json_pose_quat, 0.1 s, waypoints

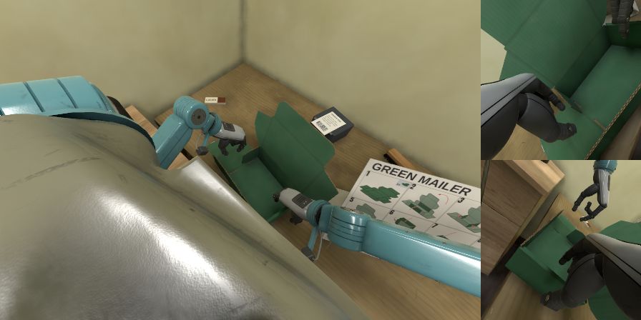R 293 68 83, 2 6 -100, 19 98 6, 40, tips 15 9 124, 15 84 126, 6 45 78. L 317 317 112, -4 2 -100, -90 42 5, 17, tips 15 -24 125, 15 -69 125, 7 -43 74. Base. Head 45 60. Camera 83 48 657, 36 36 -86, 71 -71 0
{"right": {"position": [0.293, 0.068, 0.083], "rotation": [0.008, 0.098, 0.995, 0.029], "gripper": 0.040, "thumb": [0.015, 0.009, 0.124], "index": [0.015, 0.084, 0.126], "middle": [0.006, 0.045, 0.078]}, "left": {"position": [0.317, 0.317, 0.112], "rotation": [0.013, 0.536, -0.844, -0.020], "gripper": 0.017, "thumb": [0.015, -0.024, 0.125], "index": [0.015, -0.069, 0.125], "middle": [0.007, -0.043, 0.074]}, "base": [0.000, 0.000, 0.000], "head": [0.783, 1.041]}

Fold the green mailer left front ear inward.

{"right": {"position": [0.295, 0.073, 0.106], "rotation": [0.007, 0.098, 0.995, 0.029], "thumb": [0.015, 0.010, 0.124], "index": [0.015, 0.083, 0.126], "middle": [0.006, 0.044, 0.075]}, "left": {"position": [0.291, 0.351, 0.112], "rotation": [0.014, 0.580, -0.815, -0.022], "gripper": 0.016, "thumb": [0.016, -0.024, 0.124], "middle": [0.006, -0.044, 0.074]}, "base": [-0.001, 0.001, 0.000], "head": [0.772, 1.032]}
